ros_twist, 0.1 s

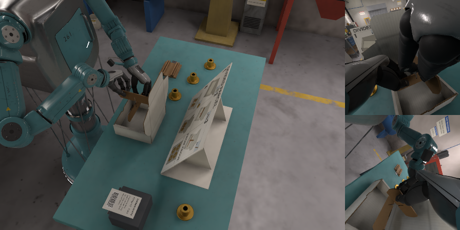R 359 -118 183, 36 3 -93, 10 99 7, 0, tips 15 39 125, 22 52 126, 5 53 124. L 403 -83 121, -2 -49 -87, -100 6 -2, 0, tips 15 -40 124, 21 -54 125, 4 -54 125. Base. Camera 772 -843 1057, -18 60 -78, 96 27 -1

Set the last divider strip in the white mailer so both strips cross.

right_twist: {linear: {x: 0.037, y: 0.000, z: -0.047}, angular: {x: -0.04, y: 0.02, z: 0.03}}
right_gripper: {position: 0.000}
right_thumb: {thumb_x: 0.000, thumb_y: 0.000, thumb_z: 0.000}
right_index: {index_x: 0.000, index_y: 0.000, index_z: 0.000}
right_middle: {middle_x: 0.000, middle_y: 0.000, middle_z: 0.000}
left_twist: {linear: {x: 0.038, y: 0.000, z: -0.050}, angular: {x: 0.02, y: -0.04, z: 0.04}}
left_gripper: {position: 0.000}
left_thumb: {thumb_x: 0.000, thumb_y: 0.000, thumb_z: 0.000}
left_index: {index_x: 0.000, index_y: 0.000, index_z: 0.000}
left_middle: {middle_x: 0.000, middle_y: 0.000, middle_z: 0.000}
cmd_vel: {linear: {x: 0.000, y: 0.000}, angular: {z: 0.00}}
